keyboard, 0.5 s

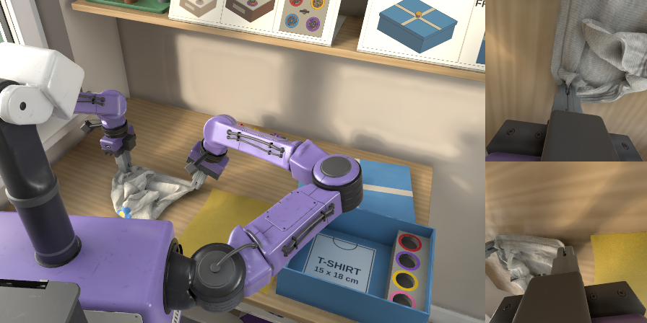R -116 807 879, -34 93 14, 86 37 -34, 3. L -336 826 967, 3 100 -1, -37 0 -93, 5. Base. Camera 841, 1 64 77, 100 -1 0

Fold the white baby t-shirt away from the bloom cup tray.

R> z2 L> a1 r1 w1 z2
